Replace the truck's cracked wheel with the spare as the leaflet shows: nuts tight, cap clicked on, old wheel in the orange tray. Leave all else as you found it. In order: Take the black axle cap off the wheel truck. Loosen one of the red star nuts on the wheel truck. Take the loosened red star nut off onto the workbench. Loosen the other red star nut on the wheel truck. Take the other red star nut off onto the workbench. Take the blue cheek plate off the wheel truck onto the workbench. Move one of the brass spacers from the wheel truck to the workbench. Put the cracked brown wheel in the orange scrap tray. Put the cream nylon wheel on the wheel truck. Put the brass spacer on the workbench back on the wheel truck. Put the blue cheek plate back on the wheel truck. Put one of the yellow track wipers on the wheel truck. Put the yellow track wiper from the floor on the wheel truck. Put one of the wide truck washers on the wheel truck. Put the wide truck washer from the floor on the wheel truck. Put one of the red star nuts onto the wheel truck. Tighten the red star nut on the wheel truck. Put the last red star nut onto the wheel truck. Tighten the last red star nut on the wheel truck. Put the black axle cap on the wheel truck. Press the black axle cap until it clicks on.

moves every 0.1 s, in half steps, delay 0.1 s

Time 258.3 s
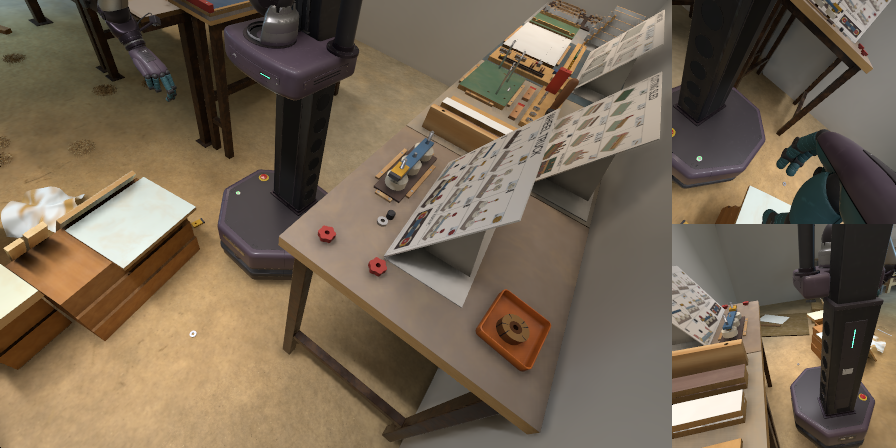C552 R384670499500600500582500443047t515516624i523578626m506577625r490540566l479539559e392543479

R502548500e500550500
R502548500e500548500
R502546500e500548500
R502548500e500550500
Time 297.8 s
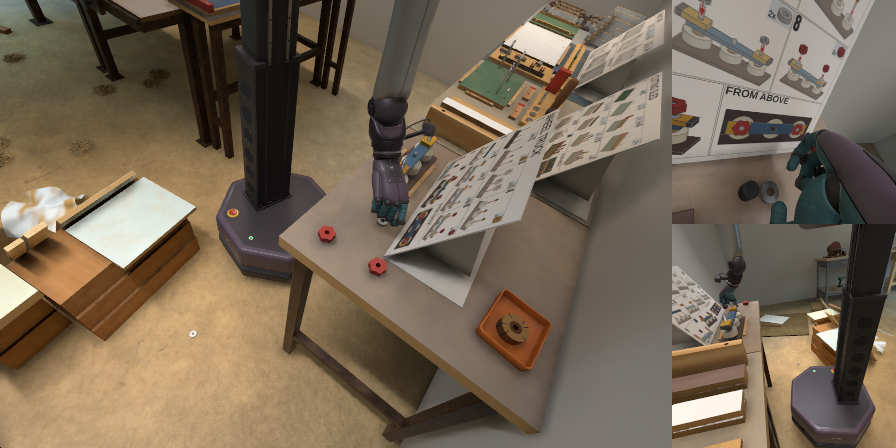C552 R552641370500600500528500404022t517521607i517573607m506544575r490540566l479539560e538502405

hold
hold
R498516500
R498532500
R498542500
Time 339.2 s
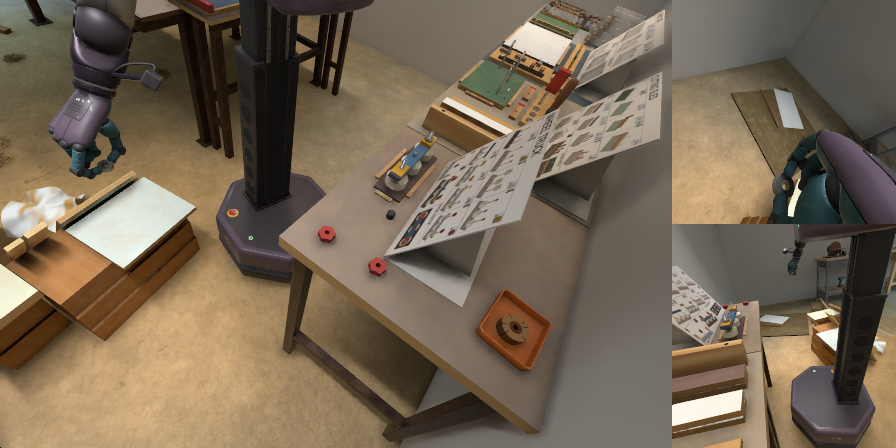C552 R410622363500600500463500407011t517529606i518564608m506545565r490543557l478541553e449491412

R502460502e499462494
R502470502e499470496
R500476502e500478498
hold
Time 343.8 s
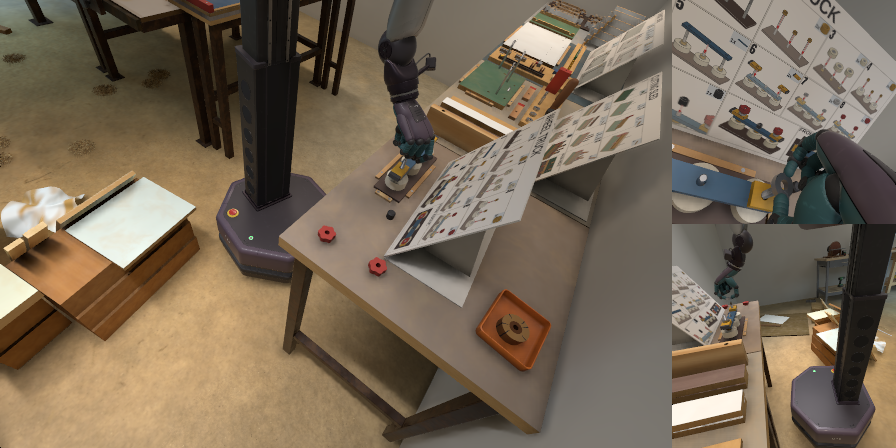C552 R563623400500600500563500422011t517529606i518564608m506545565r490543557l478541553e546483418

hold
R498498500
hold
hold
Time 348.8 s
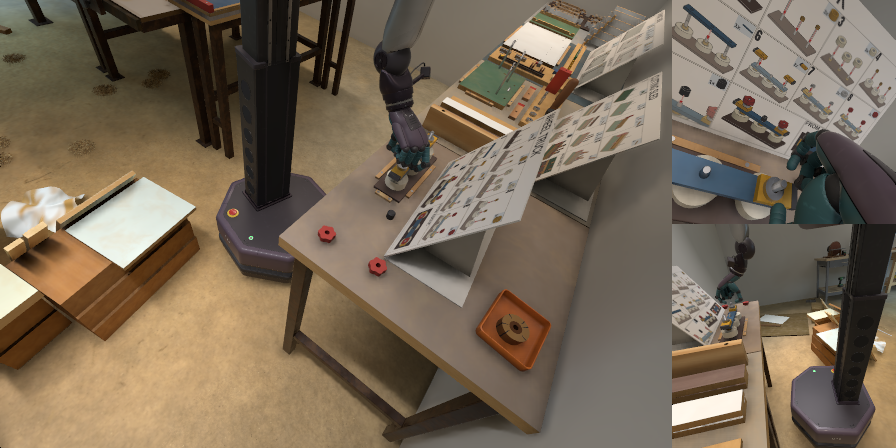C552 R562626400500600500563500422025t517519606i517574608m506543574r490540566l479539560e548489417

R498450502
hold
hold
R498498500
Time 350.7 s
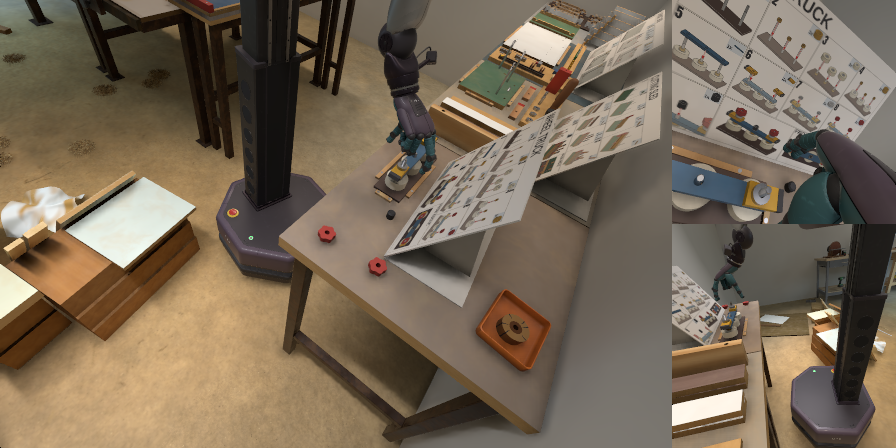C552 R562619399500600500563500422096t515491624i523604625m507605626r490540566l479539560e545480420

R478464418500484500500t500510500i500490500m500488500
R473466391500484500500t500510500i500495500m500488500
R467472378500486500500t500507500i500495500m500488500
R466480370500486500500i500495500m500495500
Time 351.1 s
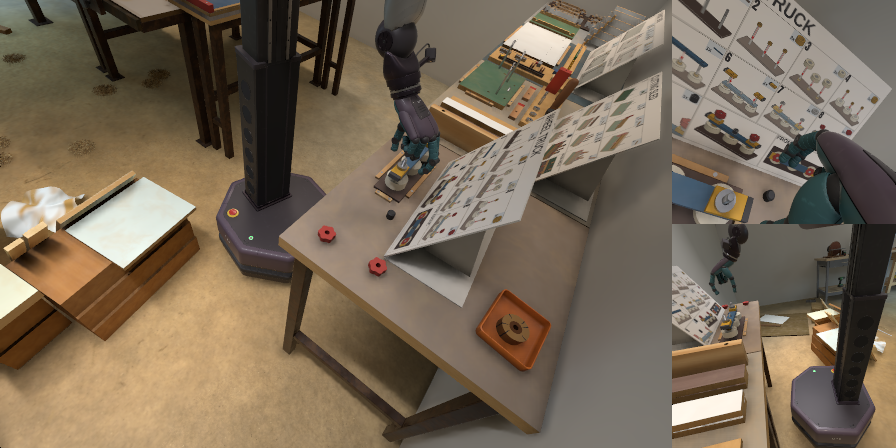C552 R559613387500600500570500428065t515507625i523587625m507588625r490540566l479539560e533474414

R464488370500486500500t500499500i501500500m499500500
R464498370500486500500t500504500i500498500m500498500l500500499
R466506372500486500500t500502500i500497500l501500500
R469518378500488500500t500503500i500497500l500500499
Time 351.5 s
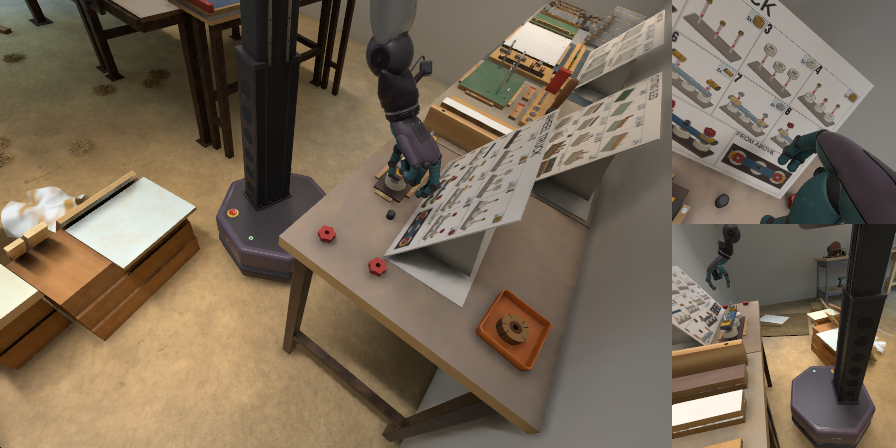C552 R554611365500600500576500434057t515511625i524584625m506583625r490540566l479539560e511476404

R471528383498488500500t500499500l500500501e278656443
R471542393498488498500l500499500e299688465
R471556405496488497500t500499500l501500500e348700486
R479576434498488498500
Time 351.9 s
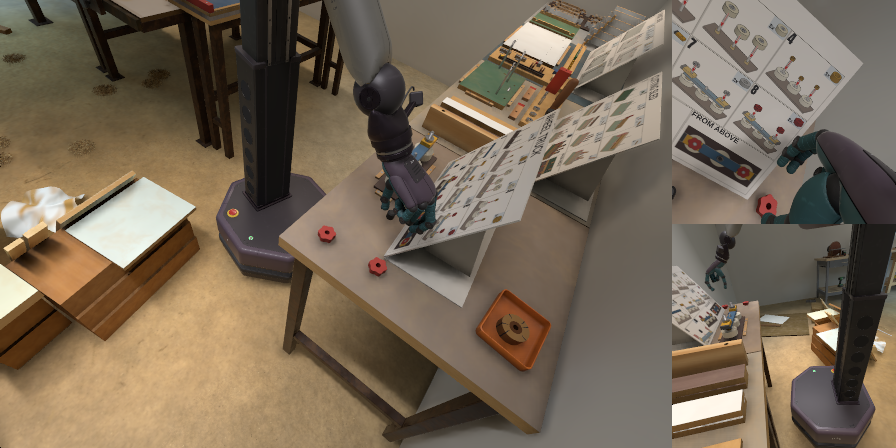C552 R549616345499600500580501441053t515513625i524581625m507581625r490540566l479539560e477499394

R487590462498490498500
R494586485
R499570496498496498500
R500544502
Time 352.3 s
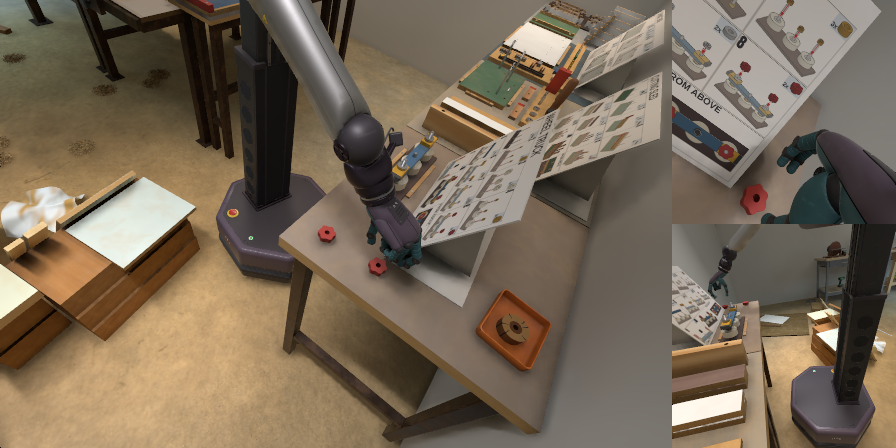C552 R546630336500600500584500445054t515512625i524581625m507581625r490540566l479539559e466526394

R502522502
hold
R502500502
hold
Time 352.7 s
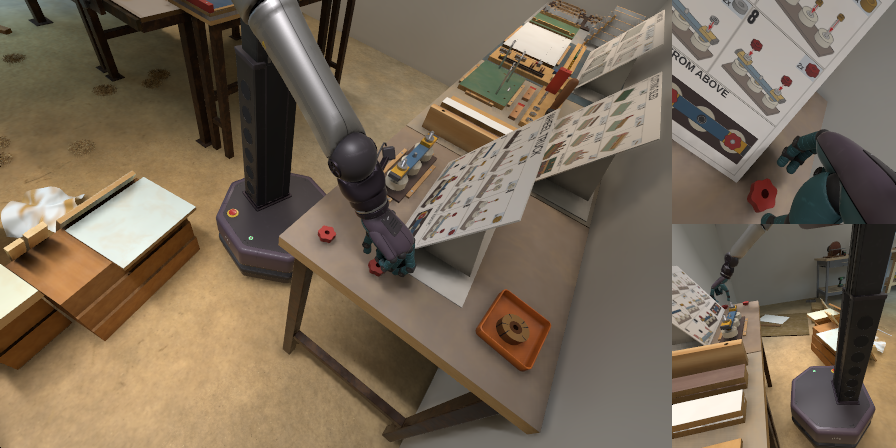C552 R546636335500600500584500446054t515512625i524581625m507581625r490540566l479539559e467532395

hold
hold
hold
R501498504
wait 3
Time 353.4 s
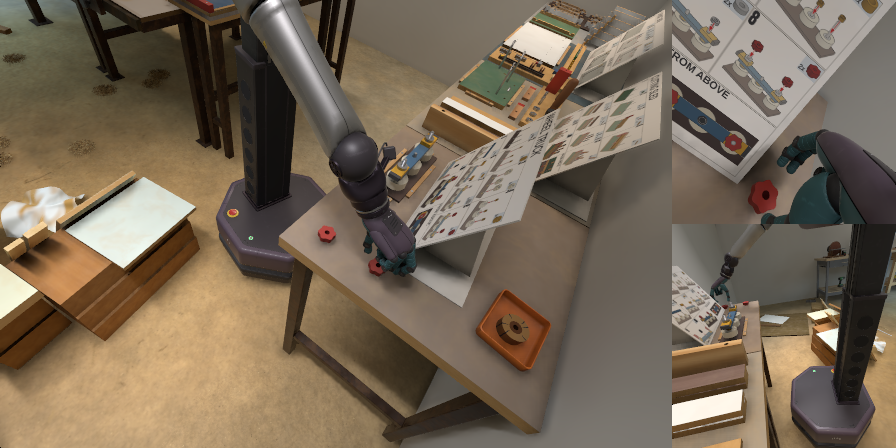C552 R546636336500600500584499446054t515512625i524581625m507581625r490540566l479539559e467532395

R499510504500514502500
R501522506500528502500
R501530510502538500500
R501532508502542500500
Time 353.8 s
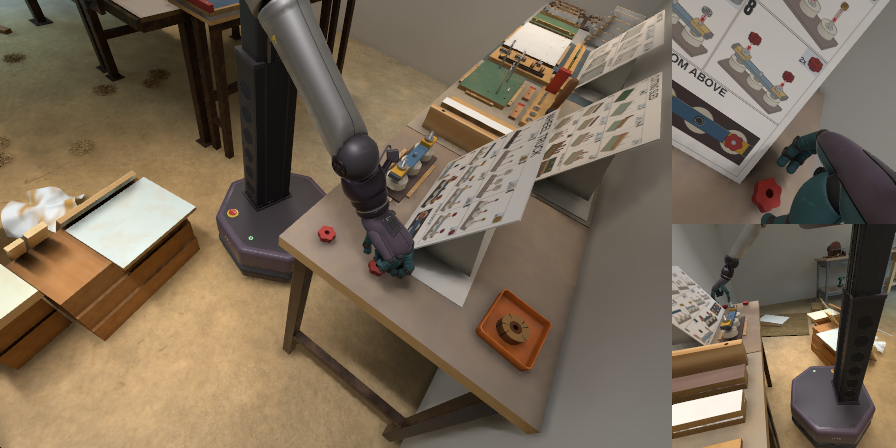C552 R546638336500600500579500438054t515512625i524581625m507581625r490540566l479539559e471528393

R495528503500544500500
R497520495498536500500
R497514493496522499500
R496510497
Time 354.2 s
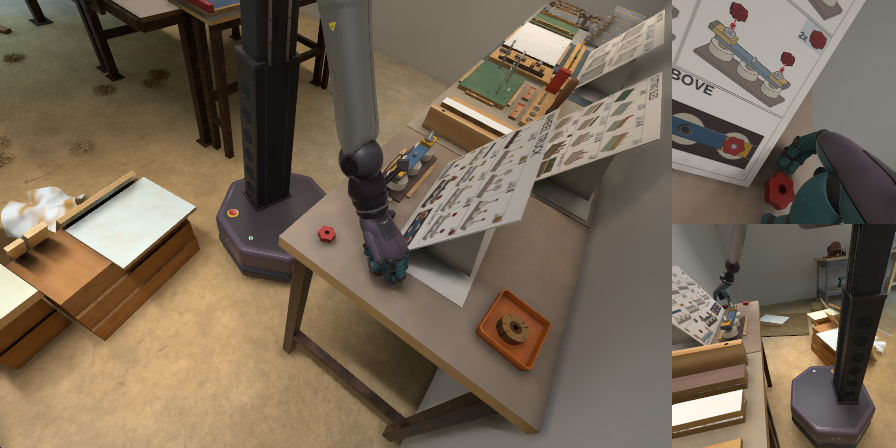C552 R546643337501600501563500422054t515512625i524581625m507581625r490540566l479539559e500514390

hold
hold
hold
R500500502
hold
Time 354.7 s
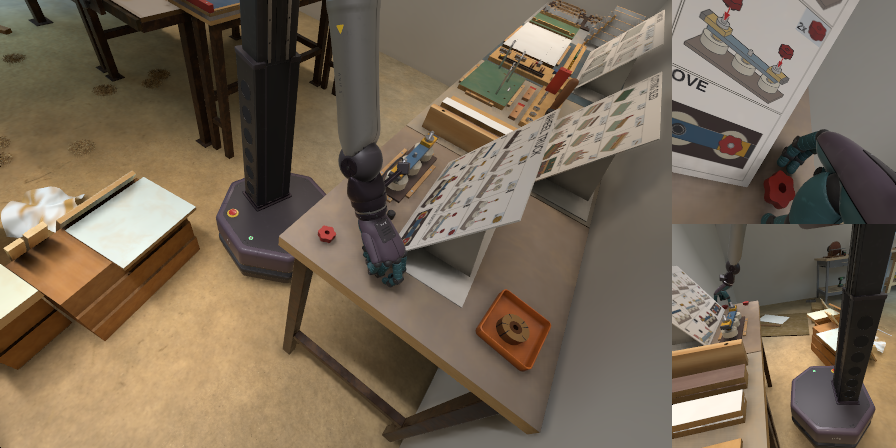C552 R546645337500600500561500421054t515512625i524581625m507581625r490540566l479539559e505515391

Rt500506500i500494500m500494500
Rt500512500i500488500m500488500
Rt500512500i500488500m500488500
Rt500511500i500489500m500489500
Rt500500499i500499500m500499500
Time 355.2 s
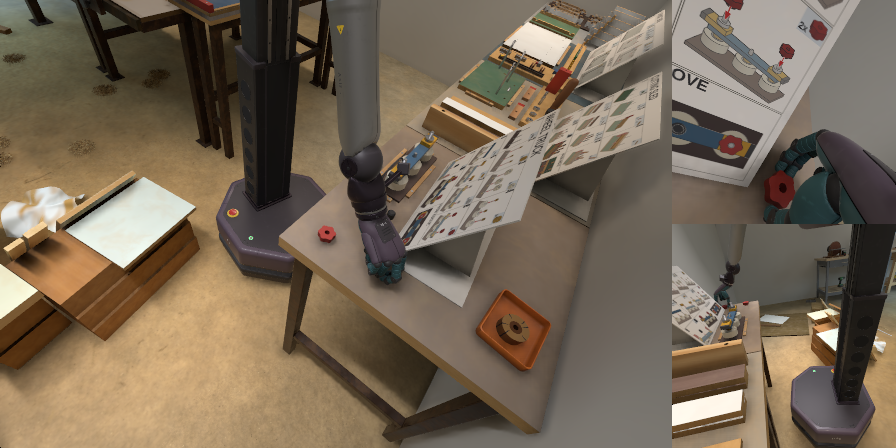C552 R546645336500600500561500421035t515521625i524571626m507571626r490540566l479539559e505515391

Rt500508498i499497499m499497498l500500499
Rt501517496i499494498m499493497r500500497l500500498
Rt502523494i499490497m499490496l500500497
Rr500500497
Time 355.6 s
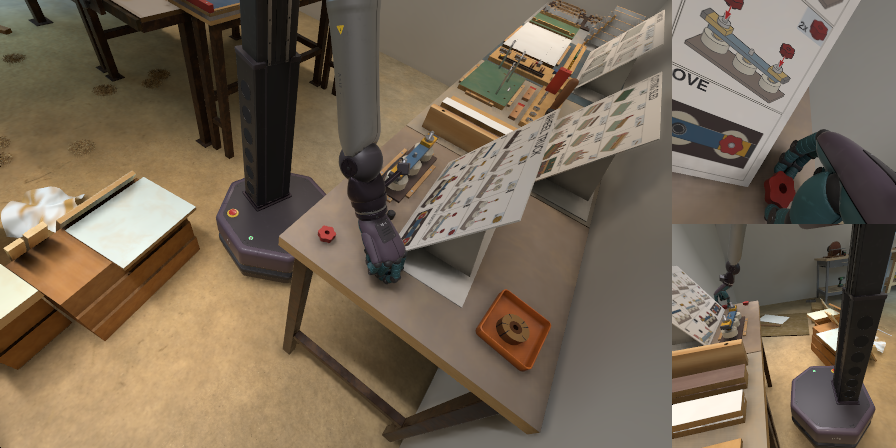C552 R546645337500600500561500421032t515522624i524569625m506570625r490540565l479539559e505515391

R500494502t502519496m500490497r500500497l501500497
R500488502t501515497i499492499m500491498
R500480502r500500497l500500498
R495472505r499500497l500500498
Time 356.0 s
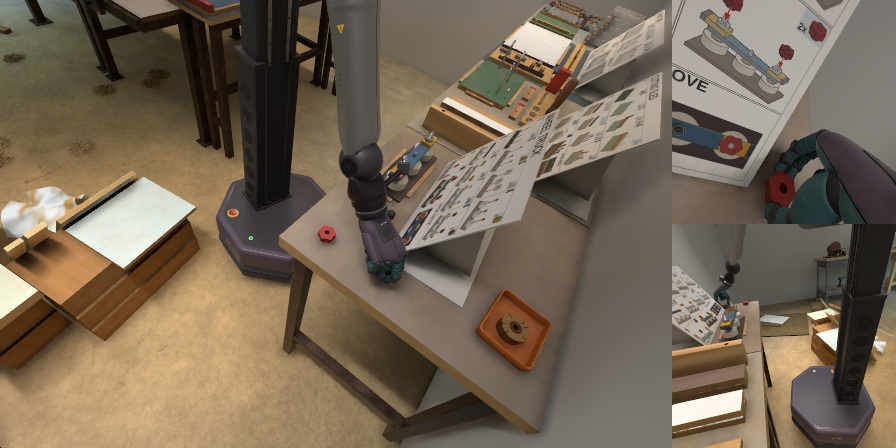C552 R546644337500600500561500421031t515523624i524569625m506570625r491540561l479539555e505514391

R481462521500490500500m500492497l500500498
R466452540500478500500
R451446556500468500500r500501498l500501499
R450446564502462500500t502518496i499492498m500491497l500501499
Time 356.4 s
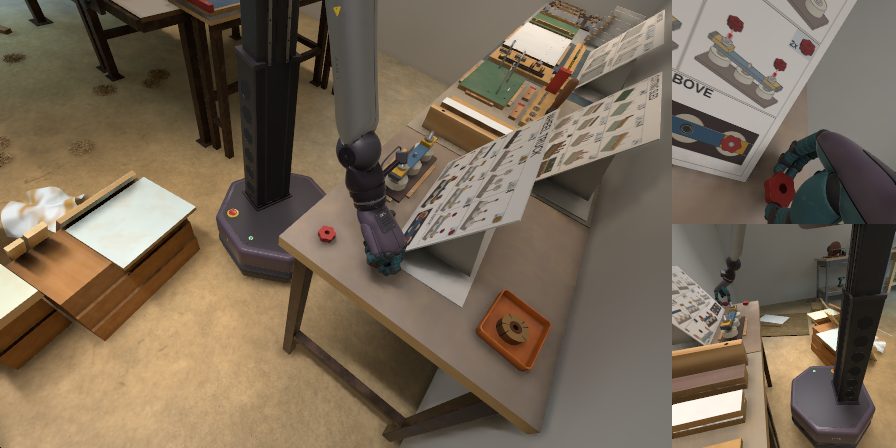C552 R544639339500600500565500424032t515522624i524569626m506569626r490540558l479539553e501508391

R466460556502464500500t502520494i498490497m500490496l500501499e318514512
R482476538502466500500t502522494i498489497m500489496r500502499l500501499e290576526
R493482519500470498500
R492478503498474498500i499490497l500501499
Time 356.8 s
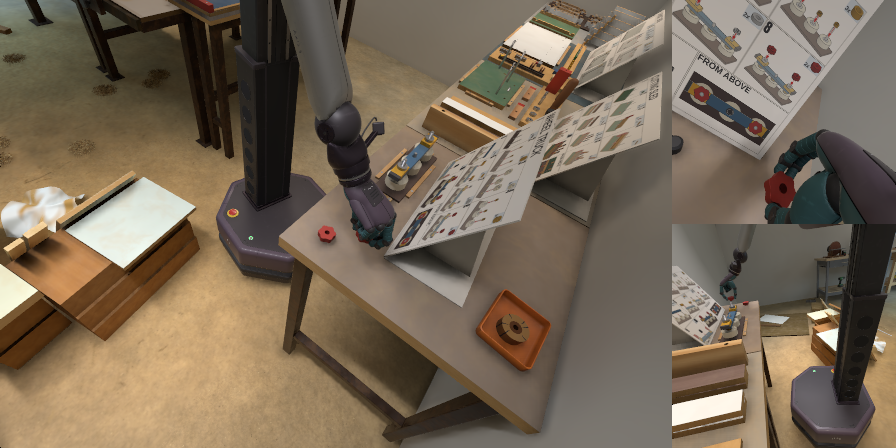C552 R537632349499600501579501439031t515522624i524568626m506569625r490541556l478541552e474507393

R492476503496470499500r499501499e371628556
R500478512498456500500t502516496i499493498m500492497e409626553
R507480521500442498500e443618546
R514478526500430498500e480592529
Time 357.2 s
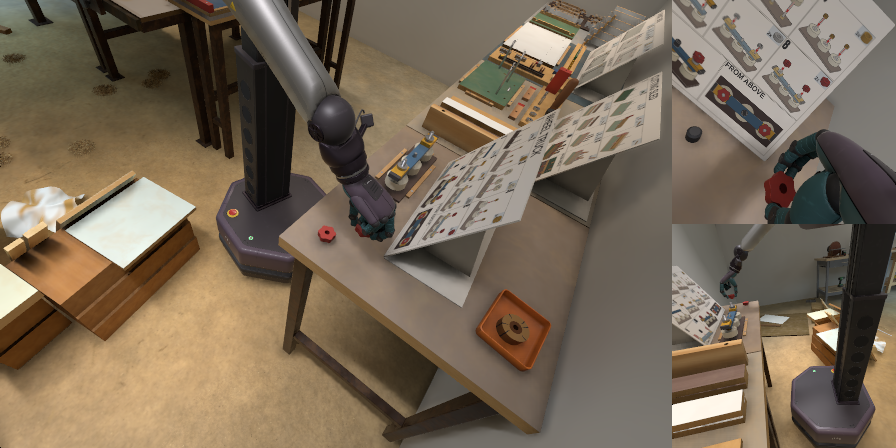C552 R536629350499600500589501455031t515522624i524568625m507569625r490543555l478542551e450528401

R526478544500410498500t501518496i499492498m499491497e510572512
R539472566500390500500t501521495i499491498m499490497e538548491
R553468591500376500500t502523494i499490497m499489496e560528476
R563466608500370500500
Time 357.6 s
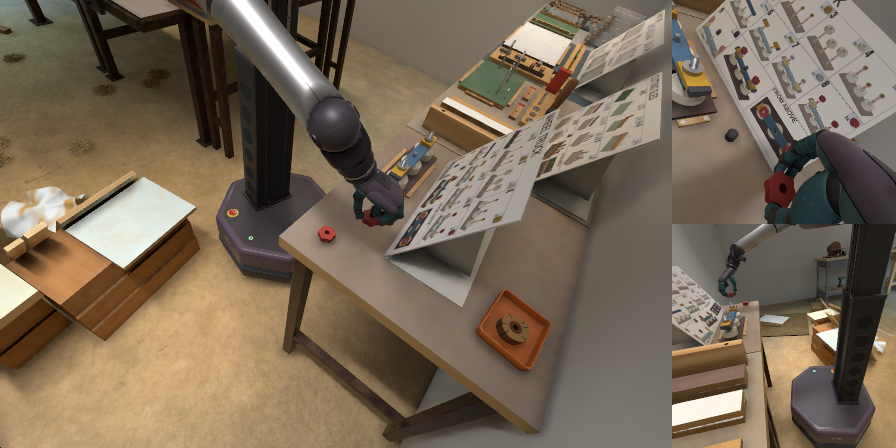C552 R540626356499600500600501502031t515522624i524568625m506569625r489543555l478542551e450542404

R570468619500370500500t502522494
R573470624502374500500e607488457
R575474626502378500500e617488460
R574476628502382500500e624486466
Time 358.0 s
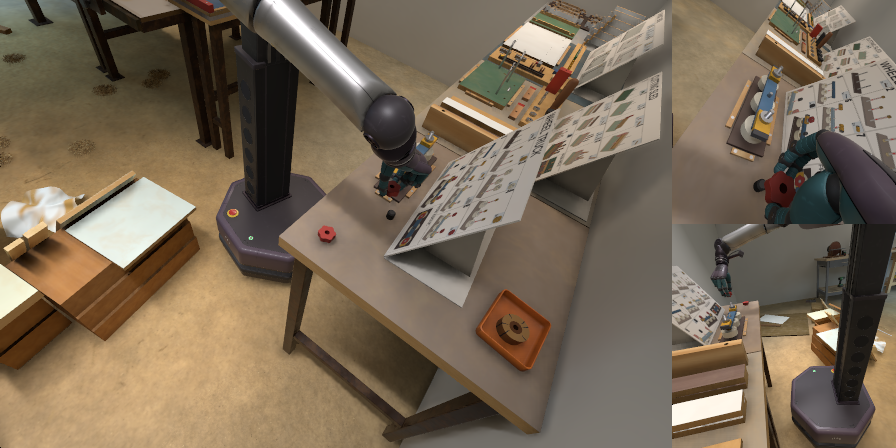C552 R551620374500600499571500570031t515523624i524568625m506569625r489543555l478542551e464542398

R572478628500384502500e634482471
R572480628500386502500e640480480
R572482628500384502500t502520495m500490497e655482490
R572486628500382502500t502521495e663484504
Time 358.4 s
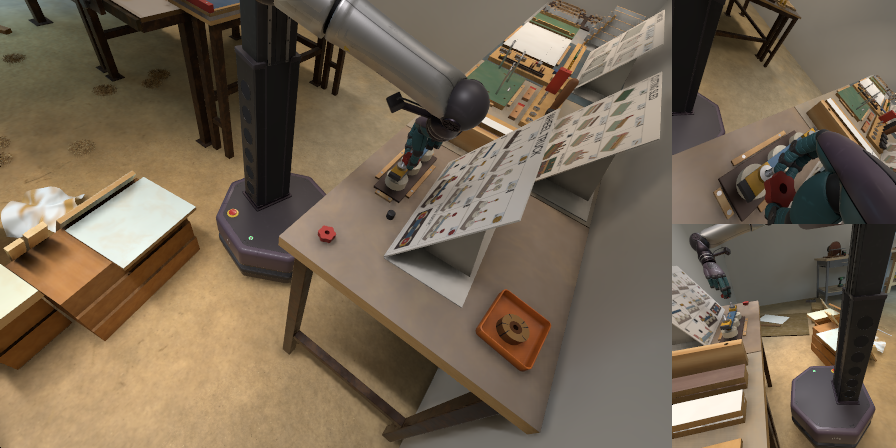C552 R564617395500600500510500599031t515523624i524568625m506569625r489543555l478542551e485539392

R571488624500378500500t502522494m500489496e669484517
R569492621500374500500e673486533
R563498610500370500500e669486547
R554502599500368500500e654482555
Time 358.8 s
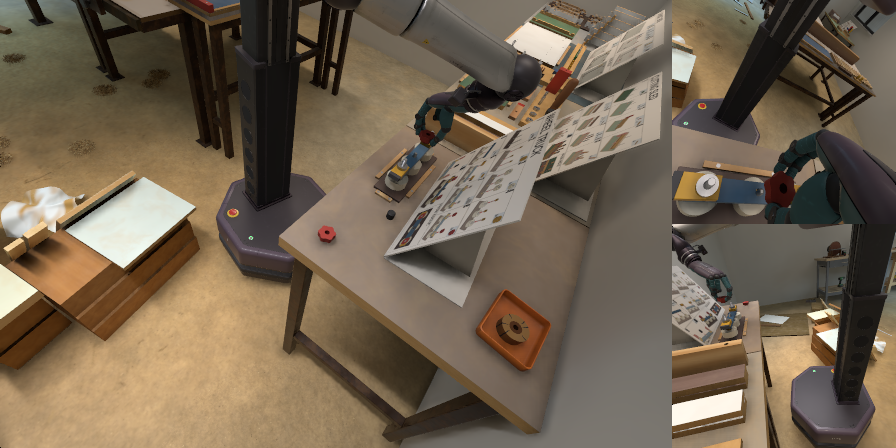C552 R577615416500600500442500582031t515523624i524568625m506569625r489543555l478542551e512536394

R543508577500372500500e639464559
R530512557500380502500e617454557
R519512535500400502500e580458544
R507510519500424500500e548476529
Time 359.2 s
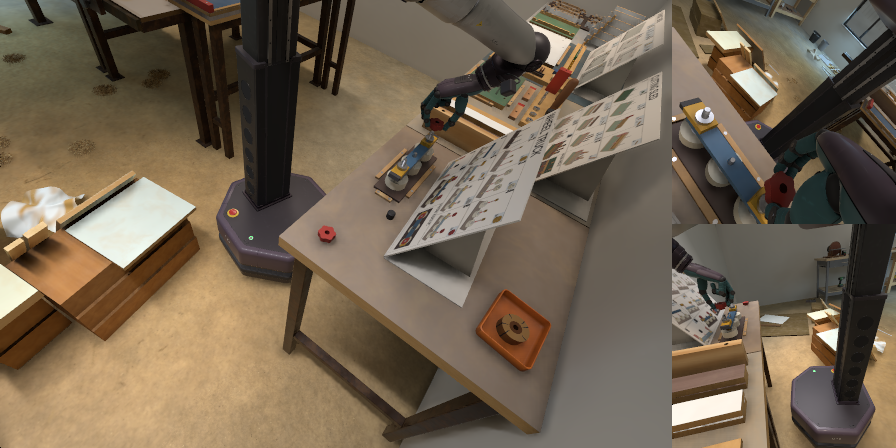C552 R586616431500600500402500519031t515523624i524568625m506569625r489543555l478542551e537531403

R501506506500454500500
Rt502521495m500490497
Rt502516497i498493499m500492498
R498500502
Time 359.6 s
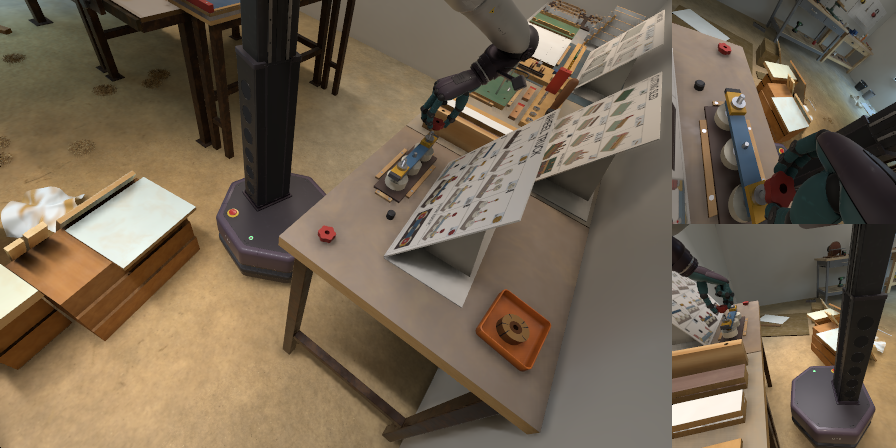C552 R587618433500600500401500484031t515523624i524568625m507569625r489543555l478542551e543528407

hold
R498498502i499492498
hold
hold
